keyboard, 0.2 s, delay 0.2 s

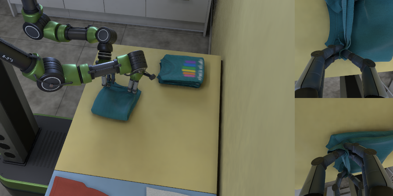R -63 1195 1031, -18 98 -8, -26 -13 -96, 0, tips 0 -5 141, 12 7 144, -12 7 144. L -177 1195 1060, 8 99 -10, -28 -8 -96, 0, tips 0 4 142, 12 -9 145, -12 -11 145. Base. Camera 1994, 0 77 63, 100 0 0

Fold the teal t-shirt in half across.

R> d4 w1 L> d3 f1 w2
